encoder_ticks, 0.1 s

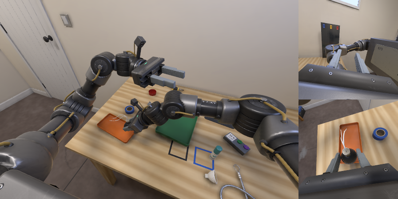R joints 83 -5 -97 90 -38 -12 92, 455 234 877, 7 70 -71, 99 -10 0, 49. L joints 58 27 -27 110 -55 40 73, 430 41 1195, -38 -92 10, -92 37 -11, 42. Torso joints 674. Base. Camera 130 25 1378, 71 22 -67, 30 -95 0
2991,1994,942,3069,1614,1907,3098,49,2713,2356,1746,3301,1421,2501,2875,42,674,0,0,2048

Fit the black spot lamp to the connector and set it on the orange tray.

2943,1938,925,2989,1644,1860,3088,39,2713,2356,1745,3302,1422,2500,2875,42,675,0,0,2048
